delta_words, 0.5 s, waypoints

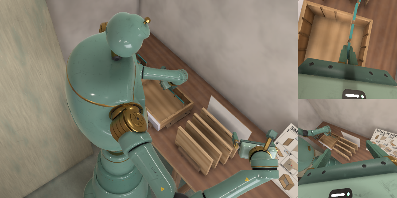R 407 996 590, 13 55 82, 99 1 -16, 110. L 146 1471 1222, -33 85 42, 79 0 62, 5. Base. Camera 1566, 3 80 60, 100 -4 0

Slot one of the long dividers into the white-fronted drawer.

R right 0 tipaway 0 L down 12 away 1 tipaway 0 close 5 B500500500
